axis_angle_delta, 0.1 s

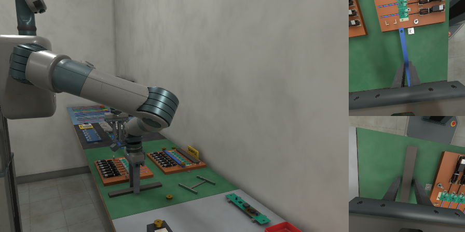R 411 -179 16, 0 0 -100, -5 100 0, 44. L 438 307 75, 0 0 -100, -100 -3 0, 13. Base. Camera 153 -1203 565, 38 90 -22, 92 -39 1

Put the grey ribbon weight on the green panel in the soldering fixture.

right position: 0.0 0.0 -0.1; rotation: -0.88 -0.47 -0.04 0.1; gripper: 0.4
left position: 0.0 0.0 0.0; gripper: 0.0
base: 0.0 0.0 0.0
